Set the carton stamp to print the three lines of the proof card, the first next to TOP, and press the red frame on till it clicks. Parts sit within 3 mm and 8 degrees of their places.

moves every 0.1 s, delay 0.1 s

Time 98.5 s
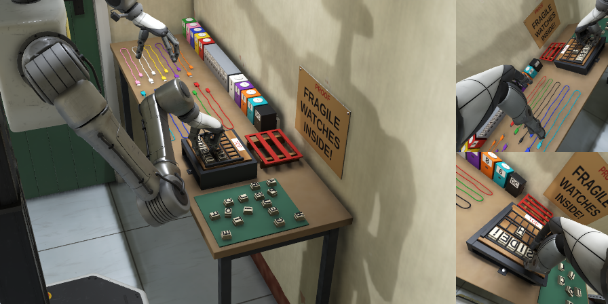C535 R480748611493600497593508535014t515529634i517569634m507548567r489547560e458723519 L437709691500600500400500508104t509510633i525388635m506387635r489387631e340619722

R501499499i499507502
R501494499
R501487497i499508502
R505480487
R512476469500499500500i500499499m500499504r500498503e511492477
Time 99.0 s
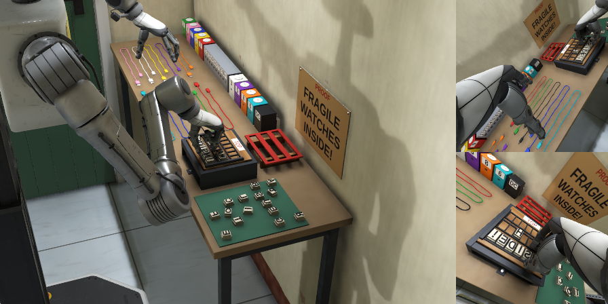C535 R480745610493600497593508535017t515529634i516576636m507548567r489547560e458723519 L437709691500600500400500508104t509510633i525388635m506387635r489387631e340619722

R517482454i500496499m500498507r500497507e509490459
R520494446500498500500m500499509r500497507e503489448
R520506445t500501501i500498500m500500505r500499506e496489442
R520513446500498500500r500500504e492487441
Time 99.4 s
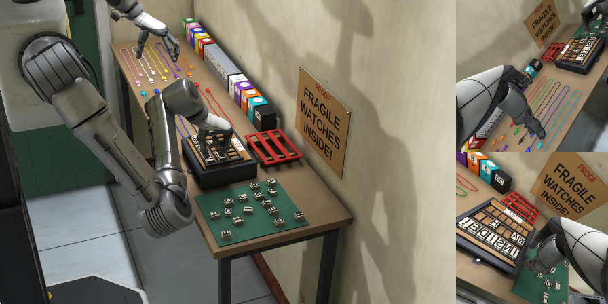C535 R488740592493600497593508537015t515528634i516574636m507546575r489543567e461720504 L437709691500600500400500508104t509510633i525388635m506387635r489387631e340619722

R520517447t500501500m500500502r500500503e488485442
R520519448500498499500
R520521448m500500502
R519524449500499500500i500499500m500500502
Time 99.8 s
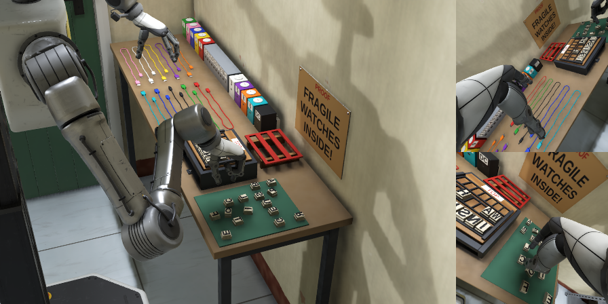C535 R496747571493600497592507539014t515530634i516573636m507546577r489543571e456714480 L437709691500600500400500508104t509510633i525388635m506387635r489387631e340619722

R517523453500499500500m499500502
R515520460m499501502e487483468
R510515473e492488479
R505509487
